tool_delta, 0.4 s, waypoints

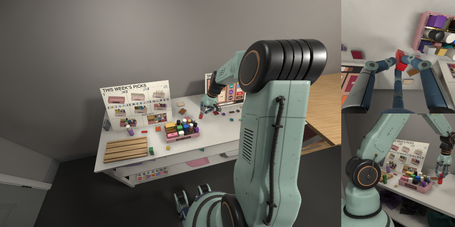R 224 579 499, -8 100 1, -98 -8 16, 20, tips 0 -14 147, 17 8 149, -18 11 149. Base. Camera 693, 0 77 64, 100 0 0

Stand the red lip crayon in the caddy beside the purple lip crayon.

R542522440501496557485t500500500i498500498m504499499
